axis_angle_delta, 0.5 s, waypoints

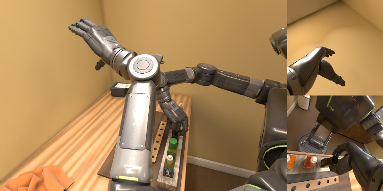R 388 84 142, 0 1 -100, -99 11 0, 33, tips 15 23 124, 24 71 125, 6 70 125, -10 40 66, -21 39 59. L 604 276 487, 94 0 -34, -34 0 -94, 96, tips 15 12 123, 21 -106 124, 4 -106 125, -13 -107 122, -28 -104 102. Camera 199 528 574, 55 -68 -49, -78 -62 -2

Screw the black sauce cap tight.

right position: 0.1 -0.2 0.0; rotation: -0.10 -0.03 1.00 6.1; gripper: 2.5; thumb: 0.0 0.2 0.0; index: 0.0 -0.8 0.0; middle: 0.0 -0.5 0.0; ring: 0.0 0.0 -0.1; little: 0.0 0.0 0.0
left position: -0.1 -0.1 0.1; rotation: 0.65 -0.70 -0.30 0.1
